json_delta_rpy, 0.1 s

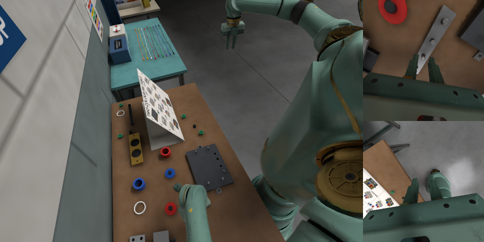R 442 -523 321, 0 0 -100, -87 -50 0, 23. L 313 295 43, 0 0 -100, -54 -84 0, 24. Base. Camera 227 429 806, 35 -55 -76, -89 -44 -10

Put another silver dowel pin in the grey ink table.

{"left": {"position": {"x": 0.5, "y": -0.3, "z": -6.0}}}
